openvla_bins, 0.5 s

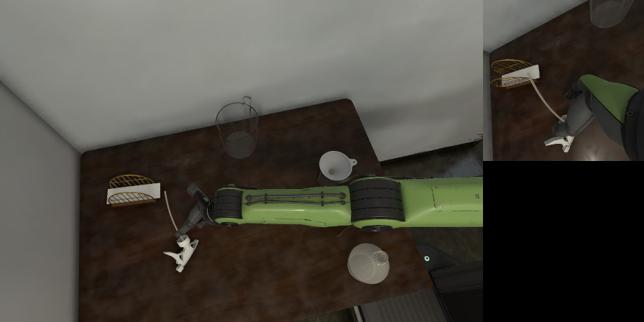R -152 171 846, -70 62 36, 17 -34 92, 32, tips 15 15 124, 15 80 125, 6 44 74, -10 40 66. Camera 898, -5 -43 -90

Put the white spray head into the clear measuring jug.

128 142 133 127 121 127 85 128 128 128 128 128 128 128 128 128 128 128 128
